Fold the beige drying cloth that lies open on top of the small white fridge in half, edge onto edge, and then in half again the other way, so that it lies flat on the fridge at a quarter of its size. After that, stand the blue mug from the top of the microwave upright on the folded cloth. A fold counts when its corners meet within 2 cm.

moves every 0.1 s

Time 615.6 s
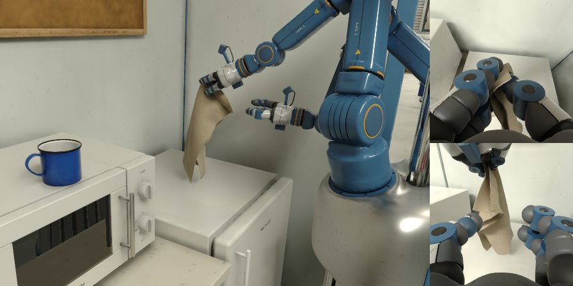C518 R534569550405494529529501596045t500466616i515533617m485533617e611499529 L497551553423549540540489591000t500505616i519493619m483490620e592477500

R501501500501497503500 L500497499503500505500
R501502501501495504500 L500495499504500507500
R501502502500493505500 L500494498505500508500
R501502503500492506500 L499493498506500509500e504503506
R500503502500492506500 L499493498506500509500e504504508
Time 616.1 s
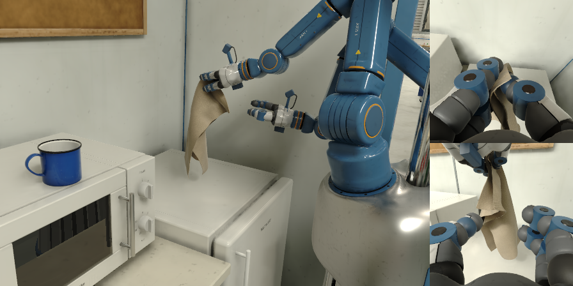C518 R534570551403485518518502598045t500466616i515533617m485533617e611504534 L496548552417534544542488590000t500505616i519493619m483490620e593478502

R500502503500492506500 L500494499505500509500e503505508
R500502504501491507500 L500494498505500510500e502505509
R500502505501491507500 L499493498506500510500e501506511
R499502505500491507500 L499493499506500509500
R498502505500492507500 L499493499506500509500
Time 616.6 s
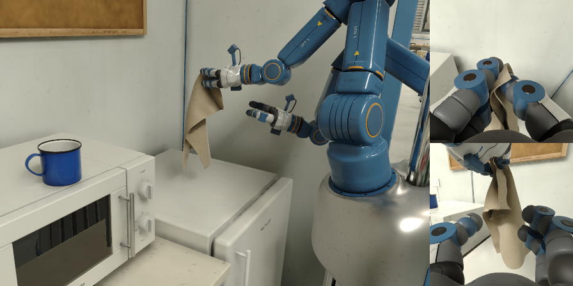C518 R533571553404473502501504600045t500466616i515533617m485533617e609512540 L496544552412514546544487589000t500505616i519493619m483490620e594480507

R497502506501492506500 L500494498506500510500
R496501506501491506500 L500494498506500510500
R494501507500491507500 L499493498505500509500
R491501508500492507500 L499494498504500507500
R488501508501492506500 L499496499503500505500
